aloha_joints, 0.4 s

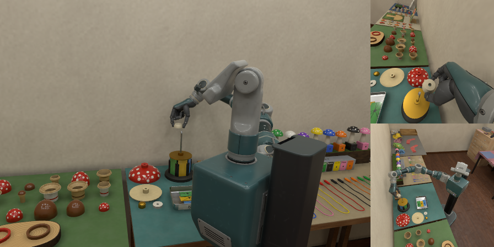R joints 111 55 -101 56 131 -77 -23, 623 -327 255, -18 32 -93, 87 50 0, 22, tips 15 20 125, 15 70 126, 6 45 63, -10 42 56, -22 42 51. Torso joints 594. Base. Camera -314 581 653, 67 -68 -29, -70 -71 5
[1.934, 0.961, -1.761, 0.977, 2.283, -1.345, -0.393, 0.23, 0.015, 0.020, 0.125, 0.015, 0.070, 0.126, 0.006, 0.045, 0.063, -0.010, 0.042, 0.056, -0.022, 0.042, 0.051, 0.594, 0.000, 0.000, 0.000]

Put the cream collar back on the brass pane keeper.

[1.953, 1.029, -1.757, 1.100, 2.257, -1.324, -0.340, 0.07, 0.015, 0.033, 0.122, 0.016, 0.058, 0.123, 0.006, 0.045, 0.063, -0.010, 0.042, 0.056, -0.021, 0.041, 0.052, 0.594, 0.000, 0.000, 0.000]
